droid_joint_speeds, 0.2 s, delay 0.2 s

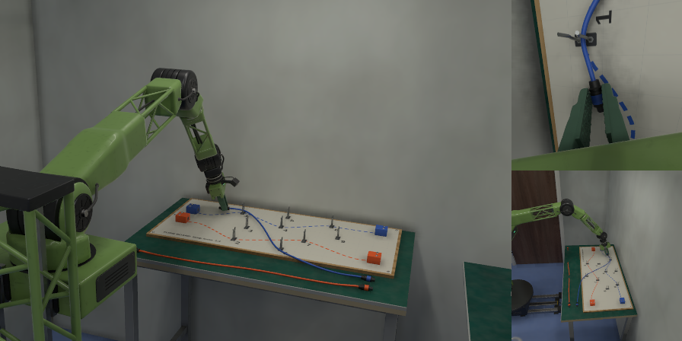R joints -6 74 65 -29 27 -76, 1148 59 28, 32 -18 -93, -92 -29 -26, 16. Torso joints 833. Base. Camera -855 -772 859, 90 32 -29, 35 -94 4

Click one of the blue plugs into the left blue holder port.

[-0.11, -0.03, 0.10, -0.25, 0.13, 0.73, 1.00, 0.000, 0.000, 0.000, 0.00]
